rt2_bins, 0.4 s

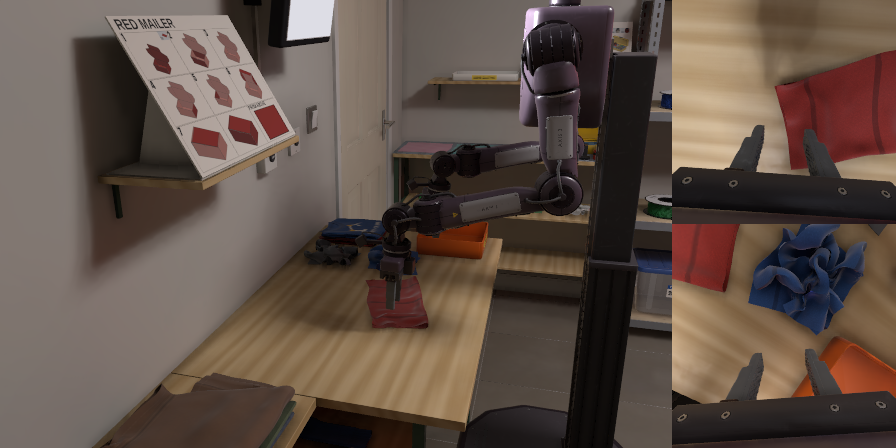R 376 -125 897, 13 0 -99, 61 -79 8, 47. L 395 297 855, 4 5 -100, -2 -100 -5, 44. Base. Camera 82 1639 1512, 31 -90 -32, -95 -31 -2

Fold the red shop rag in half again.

0 103 101 136 133 135 85 143 120 126 130 121 133 170 146 128 128 128
